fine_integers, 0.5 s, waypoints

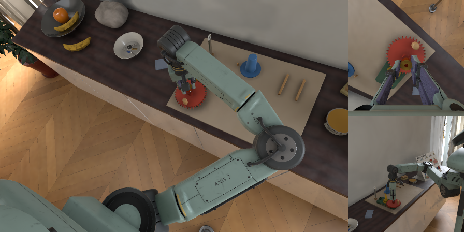R 652 126 104, 0 1 -100, -61 79 0, 25. Base. Camera 368 -155 816, 20 35 -92, 48 -85 -21
65161,12555,10396,-10154,29679,97,2508,0,0,0

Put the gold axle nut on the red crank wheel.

65218,12570,9030,-10180,29748,43,0,-13,11,0
